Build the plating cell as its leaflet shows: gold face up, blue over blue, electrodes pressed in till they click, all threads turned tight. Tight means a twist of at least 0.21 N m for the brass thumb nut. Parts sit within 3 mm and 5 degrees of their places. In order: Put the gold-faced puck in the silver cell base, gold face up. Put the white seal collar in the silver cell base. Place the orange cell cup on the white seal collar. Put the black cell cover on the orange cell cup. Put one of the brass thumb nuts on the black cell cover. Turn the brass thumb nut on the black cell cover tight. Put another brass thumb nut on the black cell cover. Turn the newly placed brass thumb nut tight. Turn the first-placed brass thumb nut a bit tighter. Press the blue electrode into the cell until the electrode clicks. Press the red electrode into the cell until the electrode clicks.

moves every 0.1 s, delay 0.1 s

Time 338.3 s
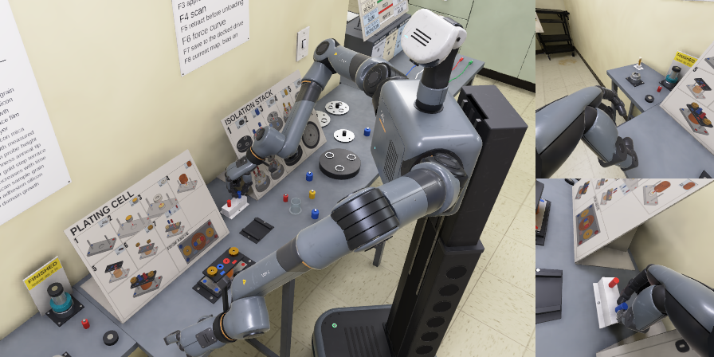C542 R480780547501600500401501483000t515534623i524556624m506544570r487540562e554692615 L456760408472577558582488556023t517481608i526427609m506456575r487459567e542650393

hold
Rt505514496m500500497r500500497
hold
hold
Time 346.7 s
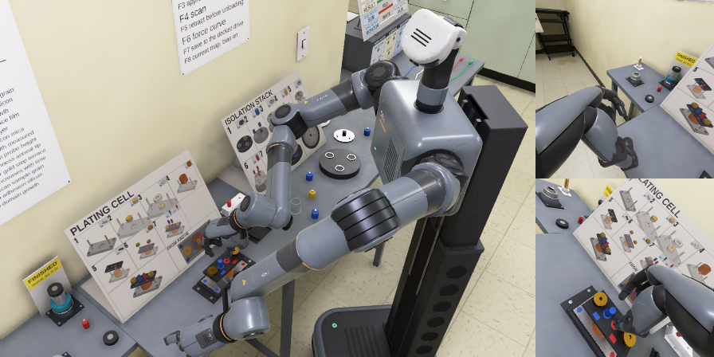C542 R470764474500600501405499531014t516525623i525568624m506544575r487541566e518710557 L456760408472577558582487556023t517481608i526427609m506456575r487459567e542650393

R521500543e509499547
R527508541500501499500e514504541
R524509541500505499500e516504537
R517507543500508499500e517501536
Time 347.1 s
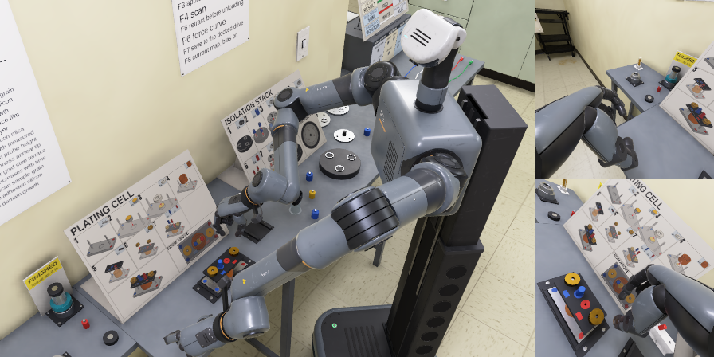C542 R479764493500600500404500528014t516525623i525568624m506544575r487541566e524710577 L456760408472577558582488556023t517481608i526427609m506456575r487459567e542650393

R507503546501510499500e517498534
R498499549501511500500e516493532
R492497550500512500500e516490530
R490497549500513499500e515490526
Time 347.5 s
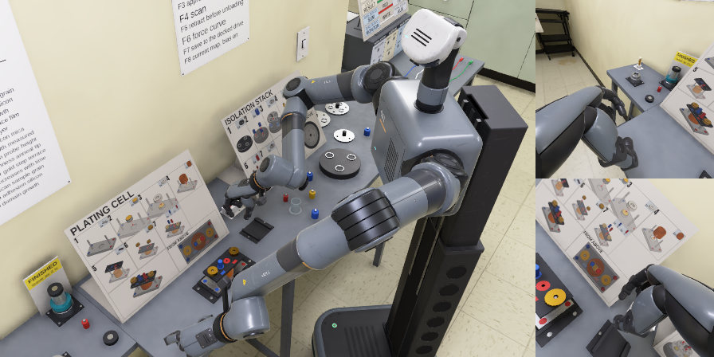C542 R481764514500600500410500543014t516525623i525568624m506544575r487541566e531708591 L456760408472577558582488556023t517481608i526427609m506456575r487459567e542650393

R488502546501515499500e513492520
R486507543501516500500e511496514
R486515532500515500500e507502506
R489521520500513500500
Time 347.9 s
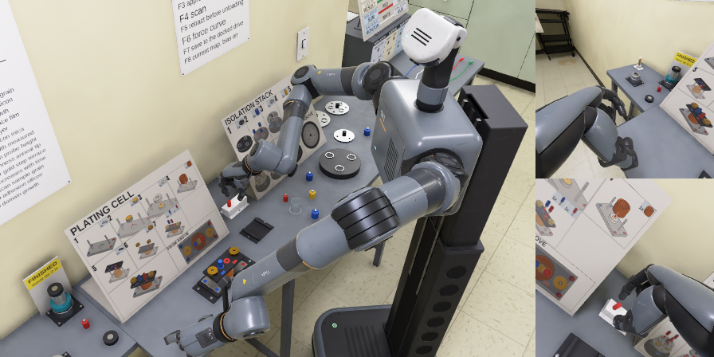C542 R475766533501600500422500562014t516525623i525568624m506544575r487541566e536706598 L456760408472577558582488556023t517481608i526427609m506456575r487459567e542650393

R493517510501509500500
R496511504501505500500
R498505501
hold
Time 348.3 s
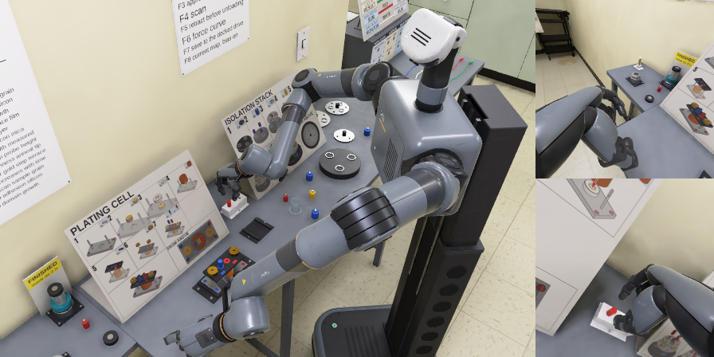C542 R473773537501600501429500571014t516525623i525568624m506544575r487541566e536708596 L456760408472577558582488556023t517481608i526427609m506456575r487459567e542650393

hold
R500505500
R500511500
R500515500
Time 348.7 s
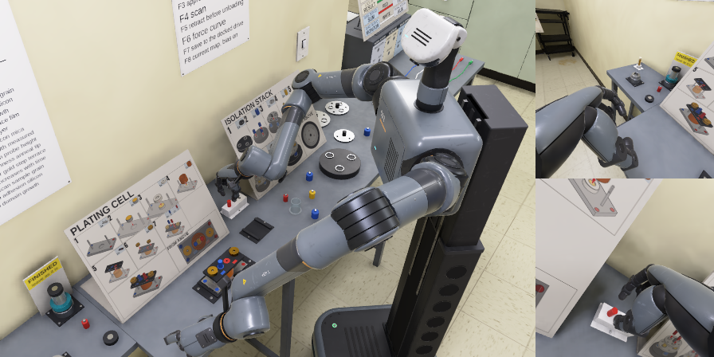C542 R472774537501600501429500571014t516525623i525568624m506544575r487541566e536709596 L456760408472577558582488556023t517481608i526427609m506456575r487459567e542650393

R500516500
R501512500
R500506500
hold
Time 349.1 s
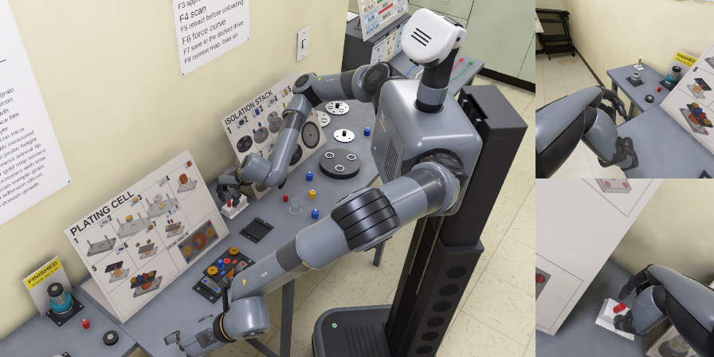C542 R472780537501600501429500571014t516525623i525568624m506544575r487541566e536712594 L456760408472577558582488556023t517481608i526427609m506456575r487459567e542650393

hold
hold
Rt501505500i500497500
hold
hold
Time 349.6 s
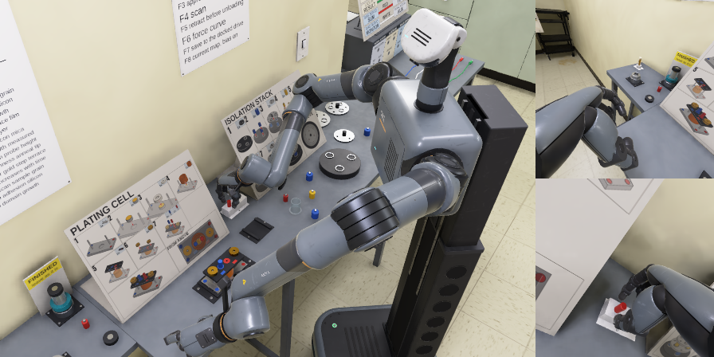C542 R472780537501600501429500571010t517528623i525566624m506544575r487541566e536712594 L456760408472577558582488556023t517481608i526427609m506456575r487459567e542650393

Rt500503500i500497500
Rt500503500
Rt500503500i500497500
Rt500503500i500497500
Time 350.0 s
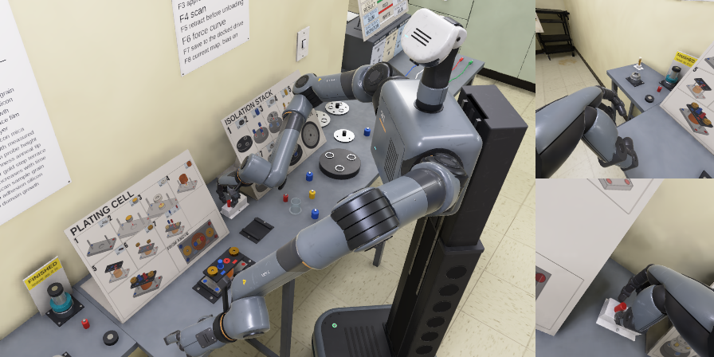C542 R472780537501600501429500571005t517532623i525563624m506544575r487541566e536712594 L456760408472577558582488556023t517481608i526427609m506456575r487459567e542650393

Rt500503500
Rt500503500i500497500
Rt500504500i500497500
Rt499500500i500501500
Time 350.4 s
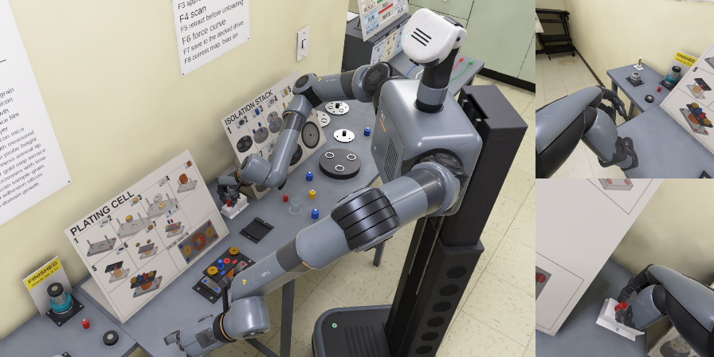C542 R472780537501600501429500571001t517535624i525560625m506544575r487541566e536712594 L456760408472577558582488556023t517481608i526427609m506456575r487459567e542650393

Rt501505498i500495498m500500499r500500499
Rt501511496i499489496m500500497r500500497
Rt502514495i499486495
Rm500500497r500500497
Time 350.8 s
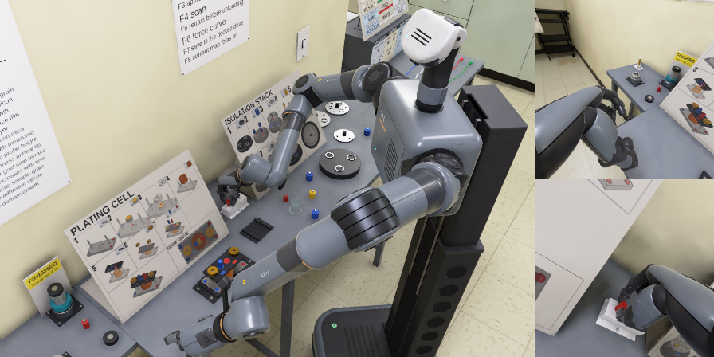C542 R472780537501600501429500571000t516536623i525559624m506544572r487541564e536712594 L456760408472577558582488556023t517481608i526427609m506456575r487459567e542650393

Rm500500497r500500497
Rt503508498i499492497m500500497
Rt504504499i500496499m500500497r500500497
Rm500500497
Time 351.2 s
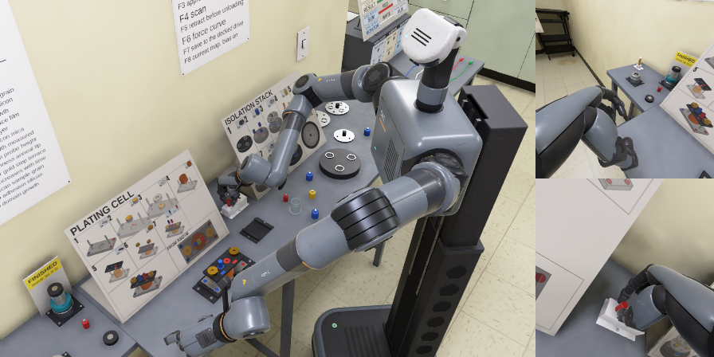C542 R472780537501600501429500571000t515536623i525559624m506544569r487541561e536712594 L456760408472577558582488556023t517481608i526427609m506456575r487459567e542650393

Rm500500497r500501497
Rt502505499m500500497
hold
hold
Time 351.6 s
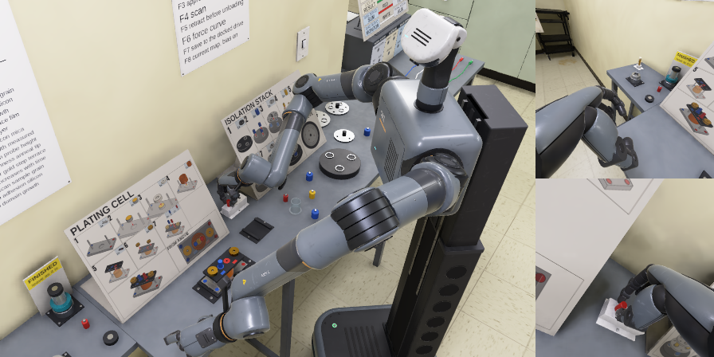C542 R472780537501600501429500571000t517536623i525560624m506544565r487542558e536712594 L456760408472577558582488556023t517481608i526427609m506456575r487459567e542650393

R500495500
R501488499
R503480496500498500500e497490504
R507474492500496500500
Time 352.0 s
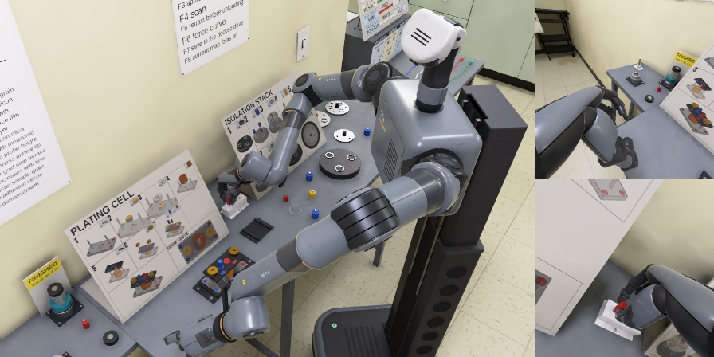C542 R473775536501600501428500570000t517536623i525560624m506544565r487542558e536710595 L456760408472577558582488556023t517481608i526427609m506456575r487459567e542650393

R512470482500491500500
R515470471500486500500t501506498i499494498m500501499r500501499
R513472465500484500500t501507498i499493498
R508476460500484500500i499492497e485494487
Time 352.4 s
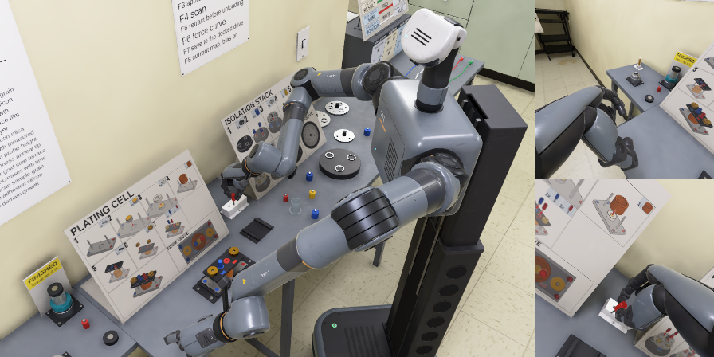C542 R479761523500600501415500553000t517536623i525559624m506545564r486543557e534707595 L456760408472577558582488556023t517481608i526427609m506456575r487459567e542650393

R503484456500485500500t502508498e481497479
R502492453500486499500t502506498i500494498m500500499r500500499e482502474
R502495453500486499500t502505499i500496499e483503472
R502495452500486500500m500499500e484502471
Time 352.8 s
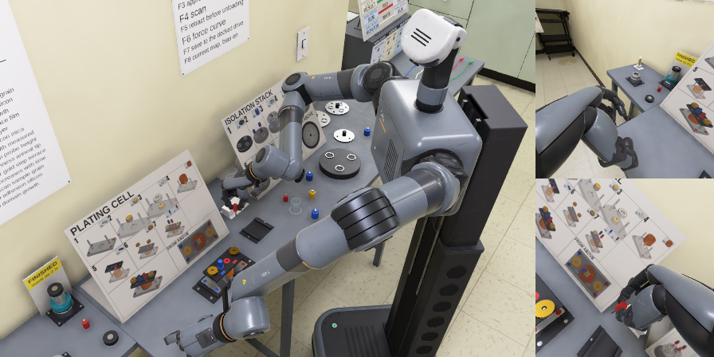C542 R480757505501600501407500535000t517536623i525559624m506545563r486543556e525706584 L456760408472577558582488556023t517481608i526427609m506456575r487459567e542650393

R501495452499488500500t502506498i500494498m500500501r500500501e484501467
R498494453499492500500t502505498i500495498
R492499455t501507498i499493498
R487507458t501508498i499492497
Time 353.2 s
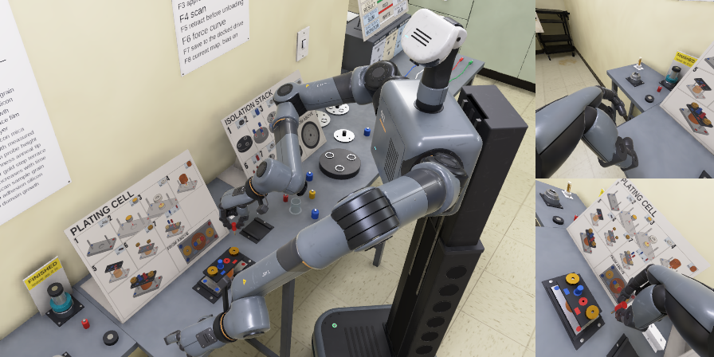C542 R478756484501600501403501524000t517536623i525559624m506545564r486543557e519707568 L456760408472577558582488556023t517481608i526427609m506456575r487459567e542650393

R488518470500502501500t502510497i499490496m500500499r500500499
R491525485499503501500t503511497i499489496
R495522496t503513496i499488496e501505492
R498514501t503514495i499488495
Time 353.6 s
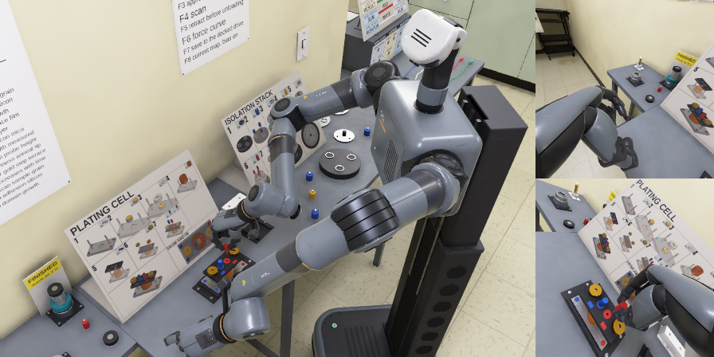C542 R474765475501600501403500526000t516536623i525559624m506545563r486543556e518710557 L456760408472577558582488556023t517481608i526427609m506456575r487459567e542650393

R500507501t503511496i499489496
Rt503506499i499494498
R500500500t504504499i500496498
hold
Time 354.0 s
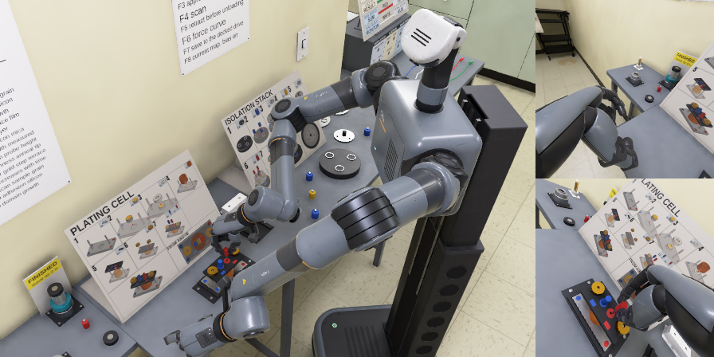C542 R474767475500600500403500526000t516536623i525559624m506545563r486543556e519710557 L456760408472577558582488556023t517481608i526427609m506456575r487459567e542650393

Rm500500501r500500501
Rt501505499
R500500501
R500501501
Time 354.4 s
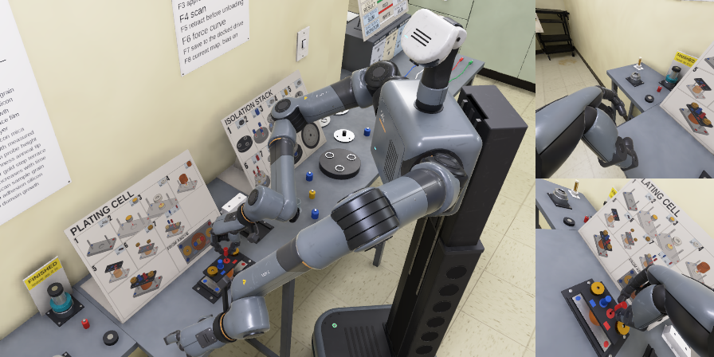C542 R474767476500600500403500526000t517535623i525560624m506545564r486543557e519710558 L456760408472577558582488556023t517481608i526427609m506456575r487459567e542650393

R501503501
R501505501
R500505500
R500503500
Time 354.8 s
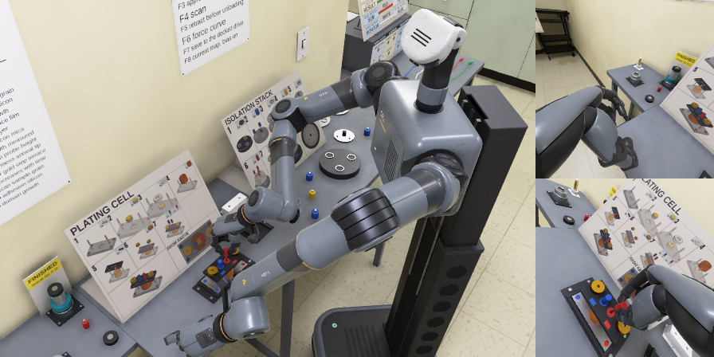C542 R474768476500600500403500526000t517536624i525560624m506545564r486543557e519711558 L456760408472577558582488556023t517481608i526427609m506456575r487459567e542650393

R500502500
hold
hold
hold
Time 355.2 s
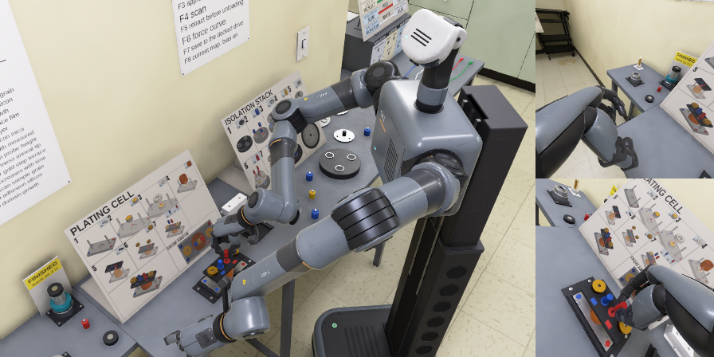C542 R474769476500600500403500526000t517536624i525560624m506545564r486543557e519711558 L456760408472577558582488556023t517481608i526427609m506456575r487459567e542650393

R500502500t501509497i499491498
R500504500t502510496i499491497
R500507500i499490497m500500499
R500510501t502510497r500500499
R501511501
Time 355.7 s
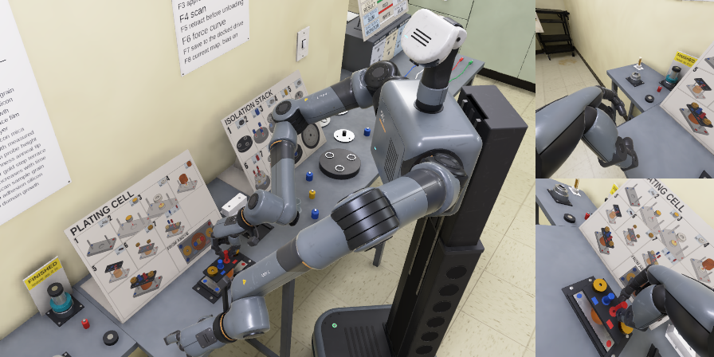C542 R474771476500600500403500526000t516536623i525559624m506545564r486543557e520713557 L456760408472577558582488556023t517481608i526427609m506456575r487459567e542650393

R501510500t503510497
R500507500
R500506501t503513496i499488495
Rt504515495i499485494
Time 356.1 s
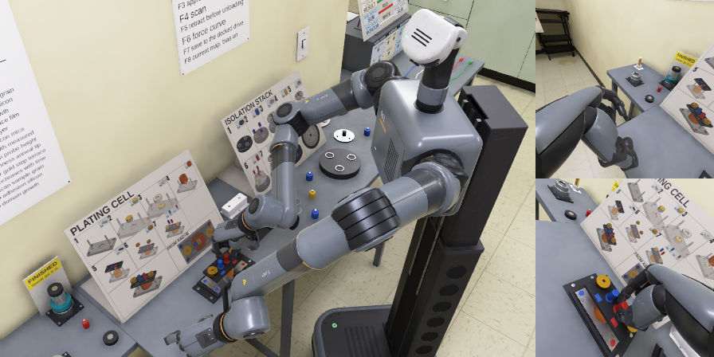C542 R474774476500600500403500526000t516537623i525559624m506545563r486543556e520714557 L457760408472577558582488556023t517481608i526427609m506456575r487459567e542650393

Rt504518494i499483493
Rt505520492i499481492
Rt505523491i498479491
Rt506523490i498478490
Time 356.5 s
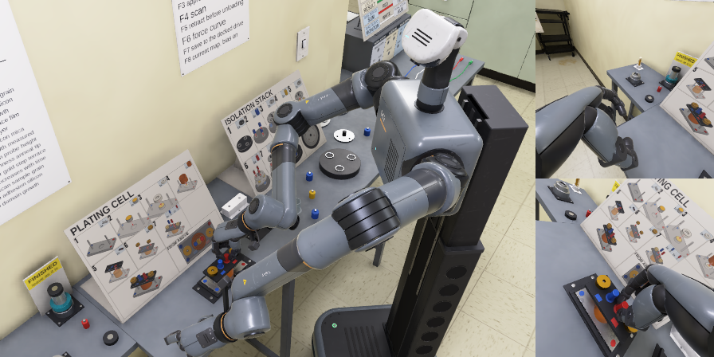C542 R474774476500600500403500526000t515537623i524558624m506545563r486543556e520714557 L457760408472577558582488556023t517481608i526427609m506456575r487459567e542650393

R500506502
R500507502
R500509502
R500510502
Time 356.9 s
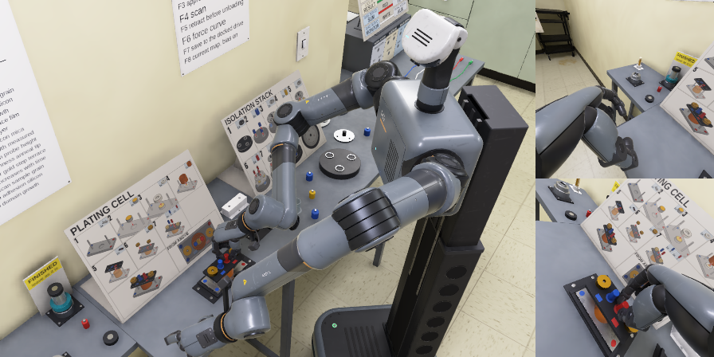C542 R474774475499600500403499526000t514538622i524558624m506545563r486543556e520714557 L457760408472577558582488556023t517481608i526427609m506456575r487459567e542650393

R500511503
R500511503
Rt505522491
hold
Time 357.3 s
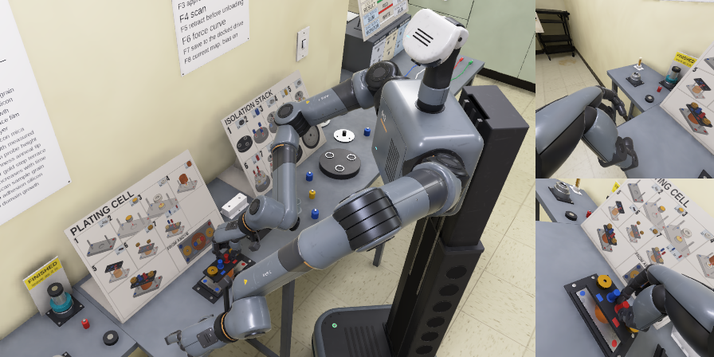C542 R474775475499600499403499526000t513538622i524558624m506545563r486543556e520714557 L457760408472577558582488556023t517481608i526427609m506456575r487459567e542650393

hold
R500509504
R500507504
R500504503
